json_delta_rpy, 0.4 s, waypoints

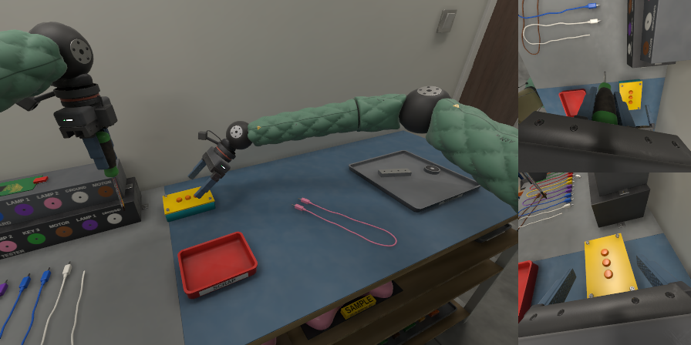R 916 59 80, 12 76 -64, 99 -15 0, 110. L 837 254 261, 1 0 -100, 88 -47 1, 29. Base. Camera 267 210 487, 74 -44 -51, -53 -85 -4

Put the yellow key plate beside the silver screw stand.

{"right": {"position": {"x": 2.3, "y": 17.4, "z": 0.6}, "rotation": {"roll": -23.6, "pitch": 3.6, "yaw": -0.7}}, "left": {"position": {"x": -72.0, "y": 59.6, "z": 4.5}, "rotation": {"roll": 0.0, "pitch": 0.7, "yaw": -28.3}, "grip": 0.09}, "base": {"forward": 0.0, "left": 0.1, "turn_left": 0.0}}
